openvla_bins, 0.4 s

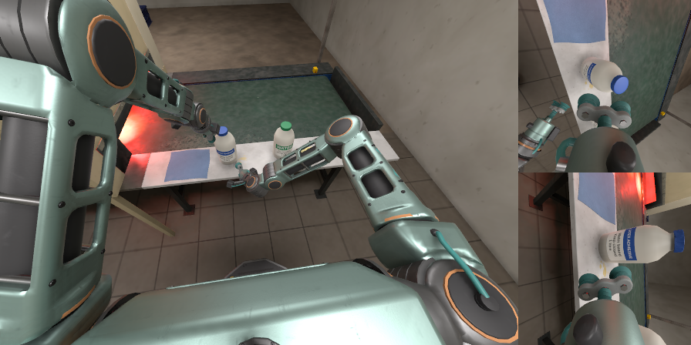R -88 -11 805, -44 -33 84, -26 -85 -47, 40. L -183 -156 686, 7 6 100, 21 -98 4, 40. Camera 761, 0 -55 -83

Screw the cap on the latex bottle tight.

131 132 124 120 132 126 255 127 132 123 137 127 129 255
